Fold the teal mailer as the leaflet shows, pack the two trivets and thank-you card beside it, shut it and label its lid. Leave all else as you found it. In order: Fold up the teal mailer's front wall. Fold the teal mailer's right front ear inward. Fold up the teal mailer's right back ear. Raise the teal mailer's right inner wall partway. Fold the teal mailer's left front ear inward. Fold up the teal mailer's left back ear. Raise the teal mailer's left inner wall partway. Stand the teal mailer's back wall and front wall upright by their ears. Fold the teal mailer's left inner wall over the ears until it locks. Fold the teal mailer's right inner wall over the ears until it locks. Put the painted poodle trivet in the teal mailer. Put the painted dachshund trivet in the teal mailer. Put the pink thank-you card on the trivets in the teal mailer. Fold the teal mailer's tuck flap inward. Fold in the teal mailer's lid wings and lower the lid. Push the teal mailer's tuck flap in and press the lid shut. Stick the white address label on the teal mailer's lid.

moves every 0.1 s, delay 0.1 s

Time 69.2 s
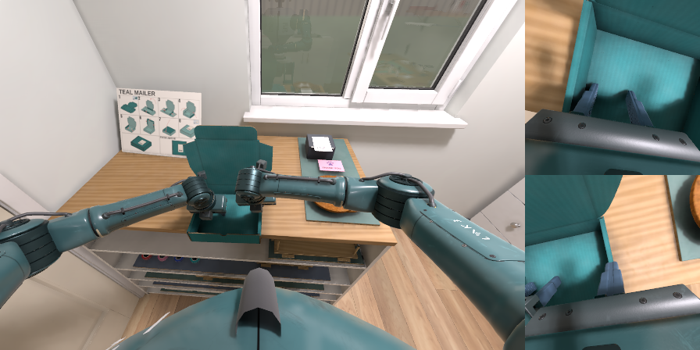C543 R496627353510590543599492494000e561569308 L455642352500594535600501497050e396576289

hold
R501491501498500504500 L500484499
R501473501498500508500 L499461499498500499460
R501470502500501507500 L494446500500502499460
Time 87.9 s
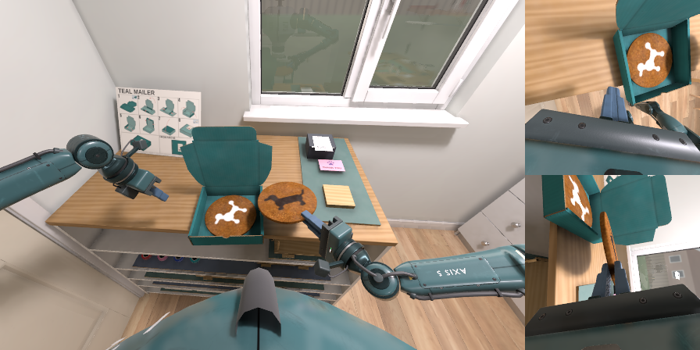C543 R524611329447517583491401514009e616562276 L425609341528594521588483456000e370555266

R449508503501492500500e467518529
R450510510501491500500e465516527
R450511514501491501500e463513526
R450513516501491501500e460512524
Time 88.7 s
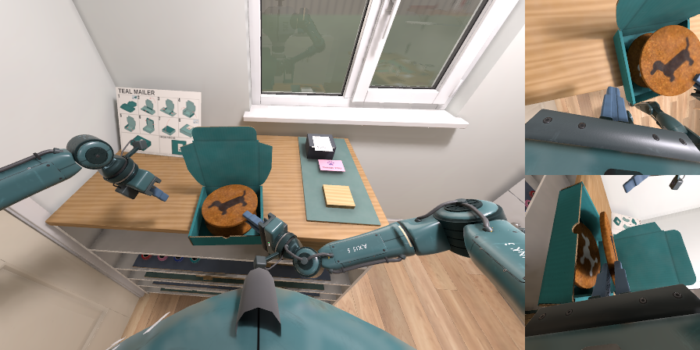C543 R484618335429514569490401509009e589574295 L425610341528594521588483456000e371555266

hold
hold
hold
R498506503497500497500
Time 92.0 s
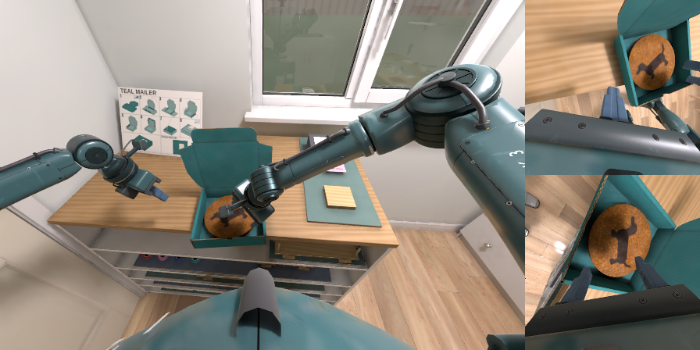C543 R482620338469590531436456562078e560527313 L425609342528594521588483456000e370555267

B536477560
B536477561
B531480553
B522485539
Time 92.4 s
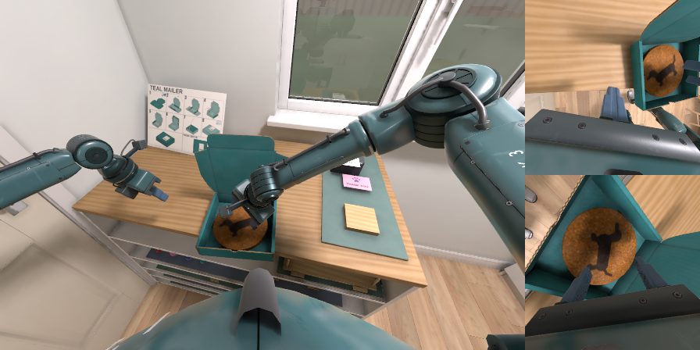C543 R482620338468590531436456563078e559527312 L425609341528594521588483456000e370555266

B511493520
hold
hold
hold
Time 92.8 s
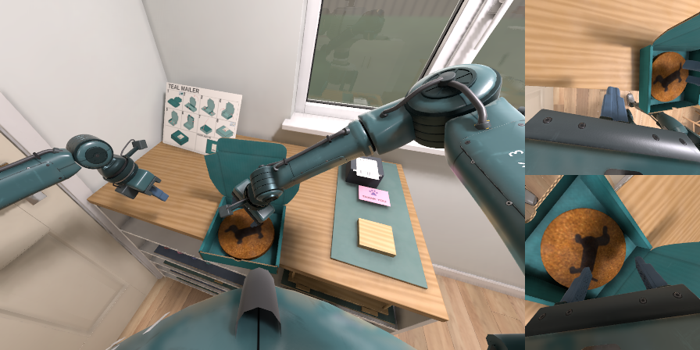C543 R482620338468590530436456563078e559527312 L425609341528594520588483456000e370555266

hold
hold
hold
R521495494498506499510
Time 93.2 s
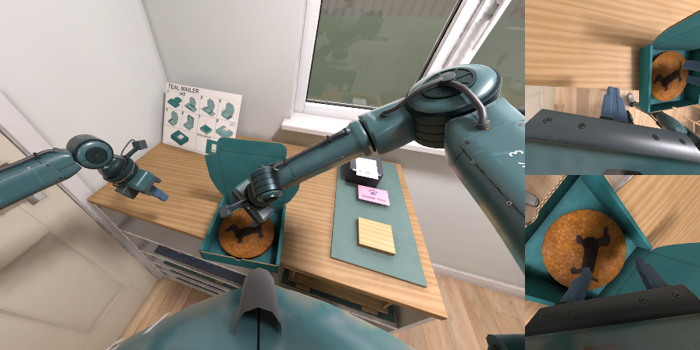C543 R482620338468590531436456563078e559527312 L425609341528594521588483456000e370555266

R543491488495513499500
R554488485494516499500e550495490
R554489485494516499500e551498487
R553489485494516499500e548493483
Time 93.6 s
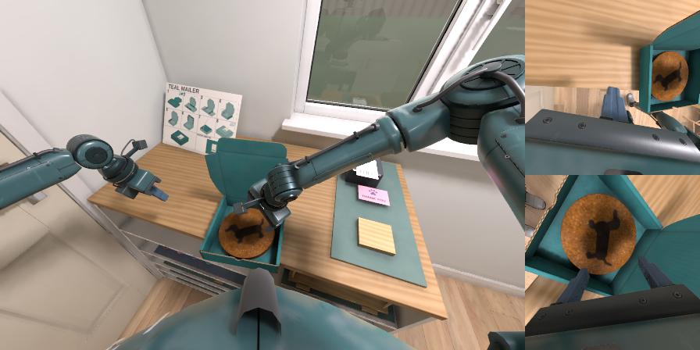C543 R496617334474592530445460574088e572525310 L425609341528594521588483456000e370555266

R553489485494516498500e547496480
R553489484494516498500e549502476
R553489486494516498500e549502472
R552491490494515498500e547507469
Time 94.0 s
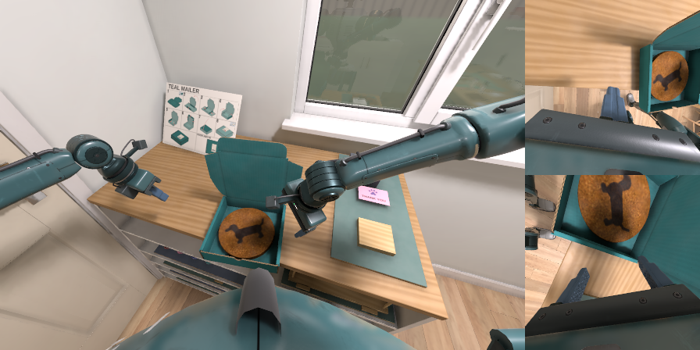C543 R518612327482595527463468587088e593524301 L425609341528594521588483456000e370555266

R551495495495514498500
R550500504495513498500
R550503512495512499500e530513471
R549506519495512499500
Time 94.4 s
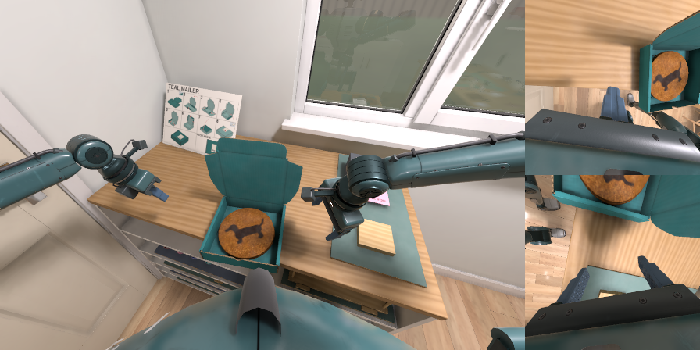C543 R540610325489597523481475595088e610526288 L425609341528594521588483456000e370555266

R549509522496512498500
R548509524496511498500
R549509524496511499500
R548509524496511499500
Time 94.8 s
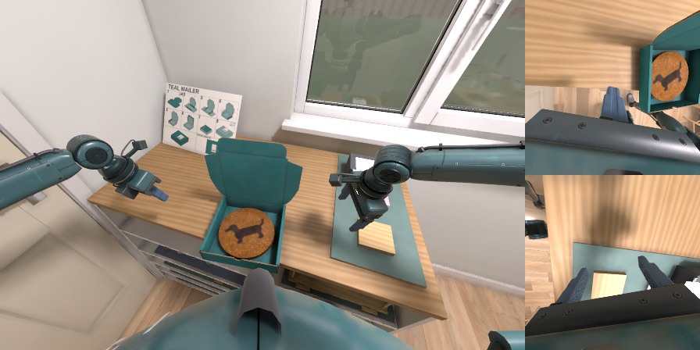C543 R560613334494598518498482598088e617531280 L425610341528594521588483456000e370555266

R548509524496511498500
R549509524496511498500e499504502
R548509524497510499500e497503505
R548509524497510499500e495505508
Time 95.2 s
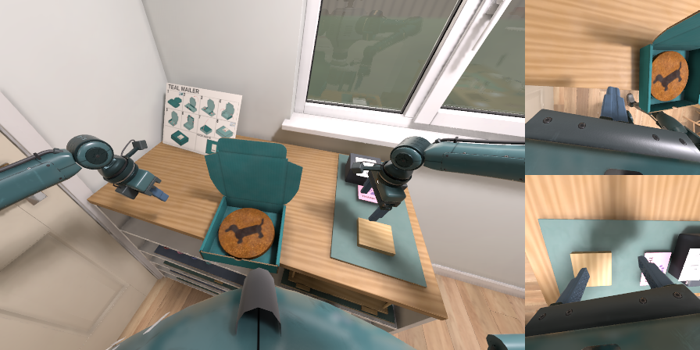C543 R581617344498599512513488598088e619534278 L425610341528594521588483456000e370555266

R548508524496511498500e492507512
R548508525496511498500e489509515
R544508523497510498500e487511518
R528505514498507499500e491507511
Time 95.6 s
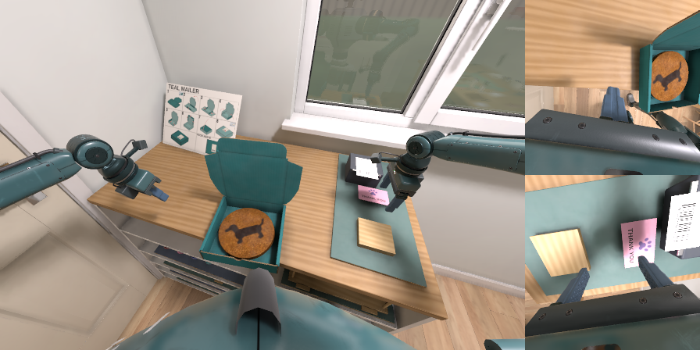C543 R601620354500600507528493596088e615536283 L425609341528594521588483456000e370555266

R511501506
hold
hold
hold
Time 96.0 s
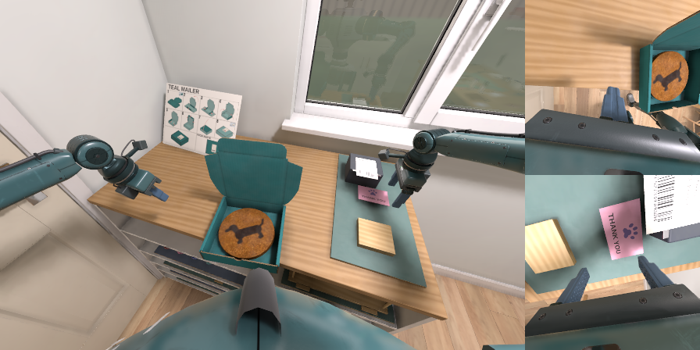C543 R609622358501600505534495594088e613539286 L425610341528594521588483456000e370555266

hold
R501509511
R502519521
R502528522500501499500
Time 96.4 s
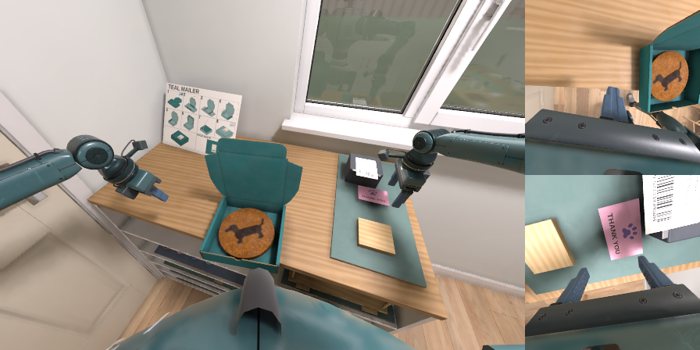C543 R609623360501600505534495594088e612540288 L425610341528594521588483456000e370555267

R502530515
R501523507
R500513503
R500505501
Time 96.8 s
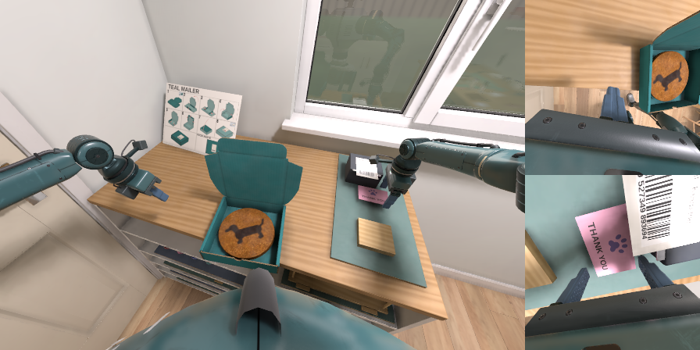C543 R610634366502600505535495594088e603549295 L425610341528594521588483456000e370555266

R500502500
hold
R500500500500500500483
hold
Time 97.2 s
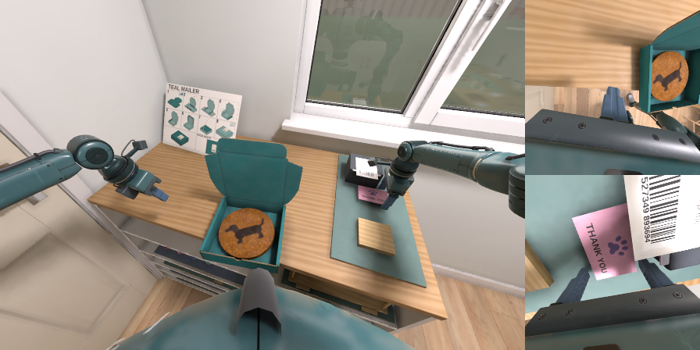C543 R610636366502600505535495594088e602550295 L425610341528594521588483456000e370555266

hold
hold
R500499500
R500491499
